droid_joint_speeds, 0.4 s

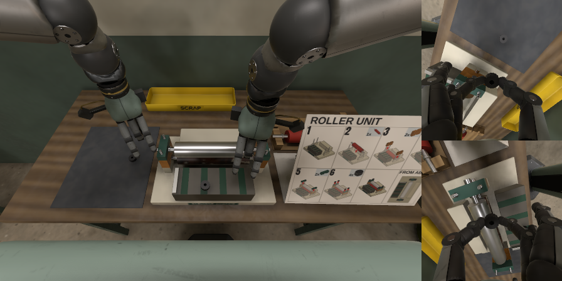R joints 135 26 -117 131 -60 27 26, 384 -101 162, 0 0 -100, -97 23 0, 20, tips 0 -20 144, 23 78 145, 0 18 146, -23 78 145. L joints 133 42 -124 124 -70 24 12, 444 215 153, -1 0 -100, 90 43 0, 20, tips 0 20 144, 23 -77 145, 0 -18 145, -23 -78 145. Torso joints 712. Base. Head 0 55. Camera 127 1 557, 57 0 -82, 0 -100 0

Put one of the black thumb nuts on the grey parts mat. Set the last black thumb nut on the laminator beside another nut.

[-0.06, -0.44, 0.32, 0.19, 0.18, -0.10, 0.32, 0.96, 0.000, 0.000, 0.000, 0.000, 0.000, 0.000, 0.000, 0.000, 0.000, 0.000, 0.000, 0.000, -0.32, 0.19, -0.23, -0.01, 0.13, -0.45, -1.17, 0.96, 0.000, 0.000, 0.000, 0.000, 0.000, 0.000, 0.000, 0.000, 0.000, 0.000, 0.000, 0.000, 0.001, 0.000, 0.000, 0.000, 0.00, 0.00]
